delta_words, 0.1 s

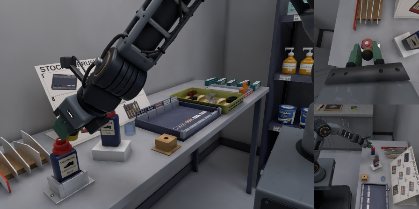R -199 179 430, -71 63 33, 42 0 91, 29. Base. Camera 346, -1 30 95, 100 4 0

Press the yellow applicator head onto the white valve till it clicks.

R left 9 down 2 away 4 close 10 B500500500
